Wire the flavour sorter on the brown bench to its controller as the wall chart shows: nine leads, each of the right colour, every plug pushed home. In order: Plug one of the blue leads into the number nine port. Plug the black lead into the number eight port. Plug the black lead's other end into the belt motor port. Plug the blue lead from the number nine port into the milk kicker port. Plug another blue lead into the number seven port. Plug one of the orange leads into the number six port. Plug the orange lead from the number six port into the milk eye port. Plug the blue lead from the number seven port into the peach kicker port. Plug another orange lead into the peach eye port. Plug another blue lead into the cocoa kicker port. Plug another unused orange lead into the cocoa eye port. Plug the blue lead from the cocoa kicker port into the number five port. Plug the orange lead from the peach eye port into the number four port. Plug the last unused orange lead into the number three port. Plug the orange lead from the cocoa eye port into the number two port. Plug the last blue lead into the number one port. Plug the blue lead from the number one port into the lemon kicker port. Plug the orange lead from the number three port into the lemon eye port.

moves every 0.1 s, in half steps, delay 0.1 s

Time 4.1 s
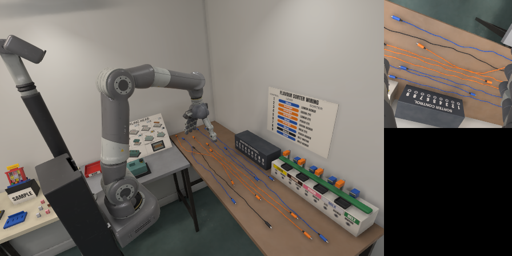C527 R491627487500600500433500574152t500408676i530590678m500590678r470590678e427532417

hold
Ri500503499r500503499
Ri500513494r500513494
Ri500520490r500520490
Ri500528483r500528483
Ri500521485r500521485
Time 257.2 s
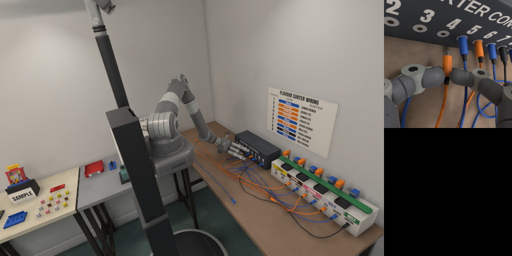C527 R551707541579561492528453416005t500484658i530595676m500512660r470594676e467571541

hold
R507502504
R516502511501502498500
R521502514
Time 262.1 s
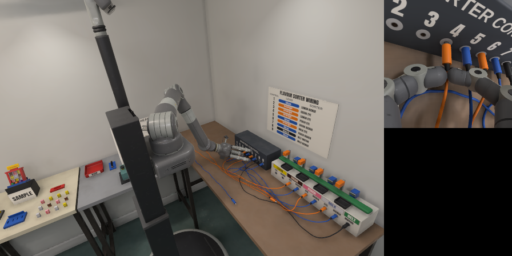C527 R555710542588547508532453418000t500486658i530614666m500509661r470614666e457586544

R504498501i500496503m500490494r500499500
R505494504i500493505r500501499
R509494505i500494504r500502499
R517496507i500498501
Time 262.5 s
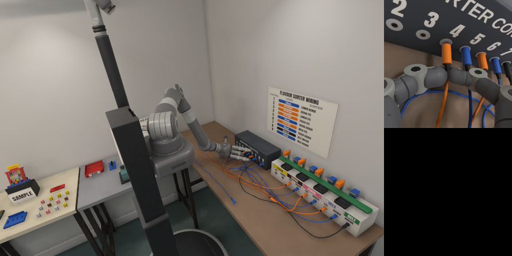C527 R555709542588547508532453418000t500487658i530610669m500509661r470605672e457585544

R523498508i500499500r500503498
R524498509i500498501
Ri500495503
R517498505
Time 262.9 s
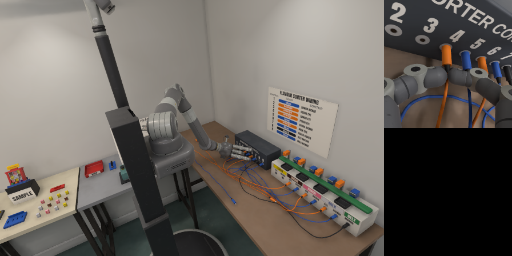C527 R557709543588547508532453418000t500486658i530606671m500510660r470606672e459585544

hold
hold
R510498503i500501499m500491496r500505496
R501500502t500501499i500510493m500498498r500510493
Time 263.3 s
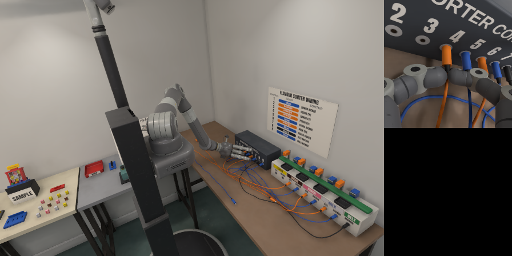C527 R557709543588547508532453418000t500486658i530602674m500510660r470605672e459585544

R496498499t500496500i500518487m500505500r500517487
R490494497t500495500i500519486m500507500r500515488
R483482501499498502500t500494501i500514490m500508501r500510492
R478466506499496504500t500496500i500507494m500504500r500506495
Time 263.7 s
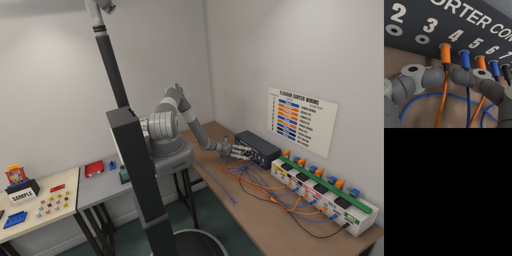C527 R555708543588547508532453418008t500483658i530620661m500514660r470616664e458585544

R470452510497490510500t500499500r500504496
R463442514496484515500i500501499r500505496
R452436522492480521500i500505496
R441436531492476523500i500505496r500508493
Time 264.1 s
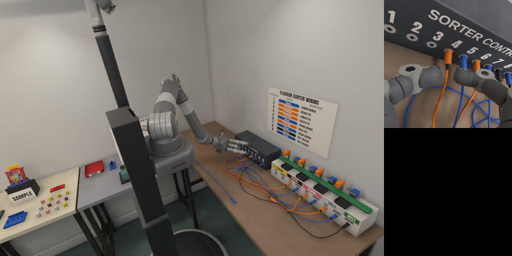C527 R547697546583555515544454423013t500481658i530621660m500517660r470619662e456570542

R434442542492472521500i500502498r500505496
R430452551493470519500r500503497
R425466560495468519500i500501499
R424478564495466517500
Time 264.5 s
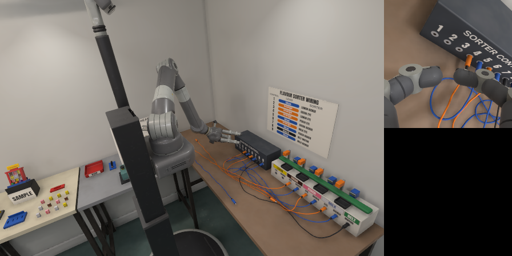C527 R532685556569567527566458437012t500481658i530622659m500517660r470624658e455546534

R425490568496466515500
R427500569496464513500
R428508571499464512500
R431514570501464511500
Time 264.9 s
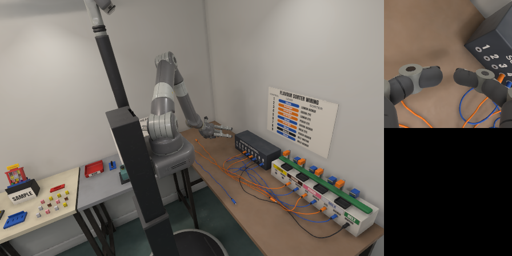C527 R515684571552575541584464459012t500481658i530623658m500517660r470625657e457537528

R435520569503464511500
R437526568505464512500e544518506
R440530566509464511500e549528512
R440534564509462511500
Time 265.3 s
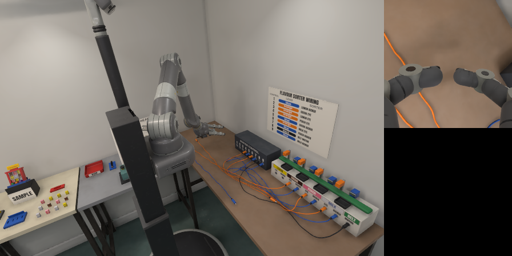C527 R500689587534577554594471482012t500481658i530623658m500517660r470625657e462539529

R445536562511464511500
R448538560513466512500
R451540557514466510500
R456542552516468511500e564566510
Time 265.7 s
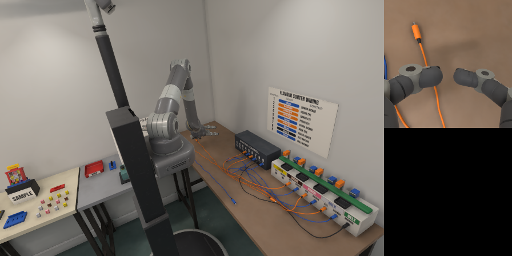C527 R488697600513574566597478505012t500481658i530623658m500517660r470625657e474548532

R462540546515470513500
R471534538511476511500
R486520521509486507500
R496508505
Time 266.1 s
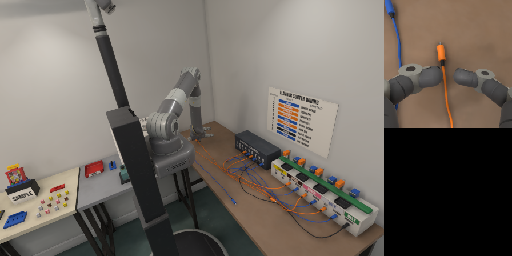C527 R480704610494568573596484522012t500481658i530623658m500517660r470625657e486561533

hold
hold
hold
hold
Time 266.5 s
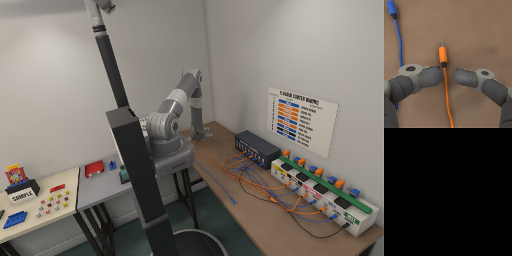C527 R479705610493567574596484523012t500481658i530623658m500517660r470625657e488563533

R498516516
R496530530500498500500
R494536536
R493534531500498500500
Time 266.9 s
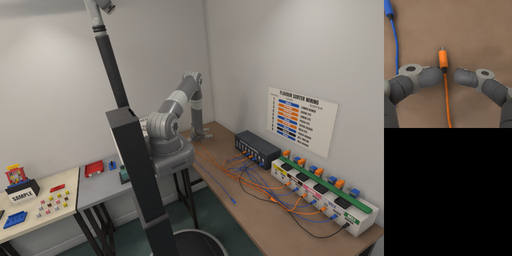C527 R479709615492567574596484524012t500481658i530623658m500517660r470625657e488567534

R494528521
R497522510t500504500i500501499m500496500e492522508
R499514504t500505500e492514506
R500508500500500500500m500496500e495506503
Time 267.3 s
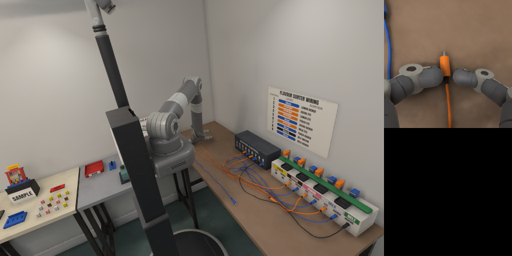C527 R478715619492567574596484525009t500483658i530623659m500515660r470625657e487574537

R501504498t500504500i500502498m500496500e500502500
R500502500t500500499m500498499
Rt500502498i500499500m500494497r500496504
Rt500504496i500496503m500491494r500493506
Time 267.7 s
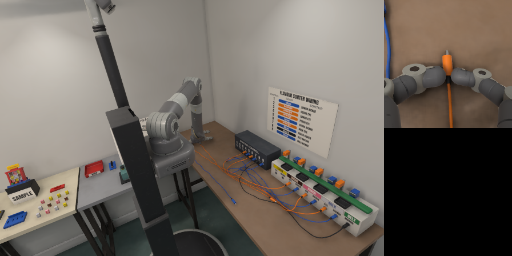C527 R478716619492567574596484525005t500485658i530622659m500514660r470625657e486576537

R501500498t500505496i500493506m500490494r500493506
Rt500506497i500494505m500489495r500492506
Ri500495503r500492506
Ri500496503m500490495r500492506
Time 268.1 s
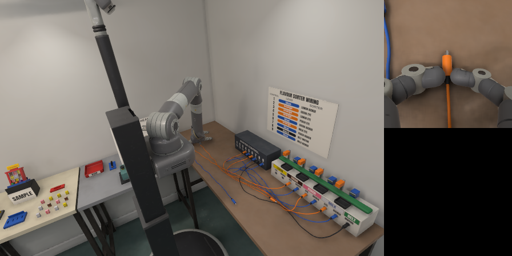C527 R478716619492567574596484525005t500484658i530613667m500513660r470617664e486576537

Rt500507496i500498502r500492505
R498492499r500492505
R498480499r500492505
R503466497502504501500i500498501r500492505
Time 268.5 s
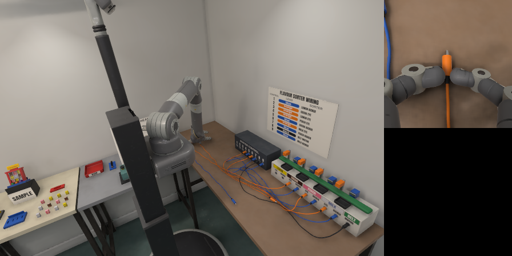C527 R478714618492567574595484525005t500484658i530608670m500513660r470610668e486575537

R511452491504508501500i500496502r500492505
R518442480506516500500i500496502r500492505e488446490
R528436468509522496500i500496502r500493503
R535432458510528494500i500495503r500496502
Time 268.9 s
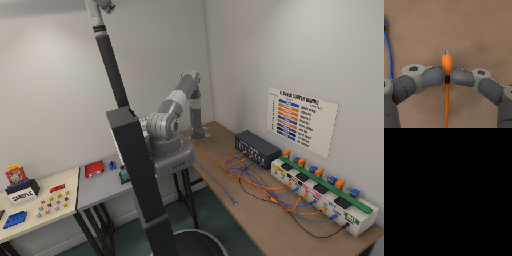C527 R481703615499564577597483515005t500484658i530604672m500513660r470600674e485566535

R545430450508532492500
R552434442508534492500i500496502r500497501e477442485
R555442437507536491500
R560452434505536491500
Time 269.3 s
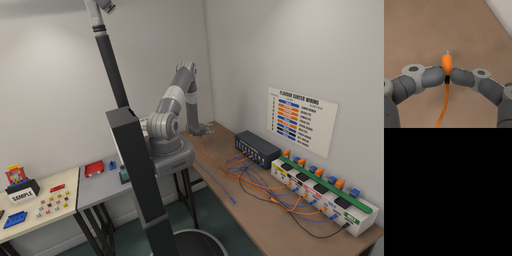C527 R492688603521559578597478491005t500484658i530599675m500513660r470596676e481552531

R563460432503536490500
R566470429501538490500i500498500
R566478427499538489500e478484496
R566490429497536489500i500498501
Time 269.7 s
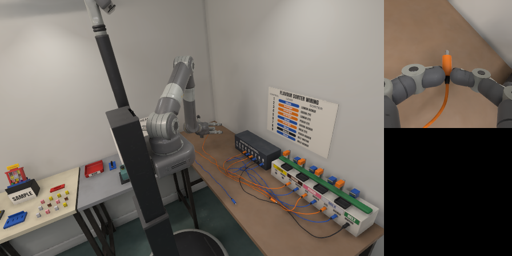C527 R506680588545556570589472465005t500484658i530597676m500513660r470594676e479544528

R568498430494538490500
R567510432491538493500
R565518433491538493500
R561526436491538495500
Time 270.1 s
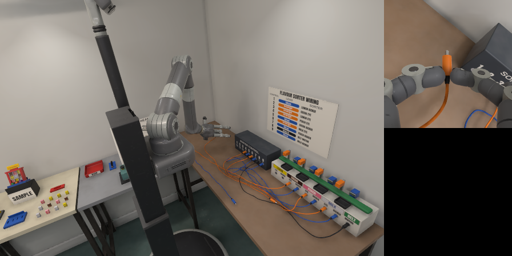C527 R521680572565555552575465444005t500484658i530596676m500513660r470594676e477543528

R558534441490536497500
R557540445490536497500
R554546449490538499500
R550550456489538501500
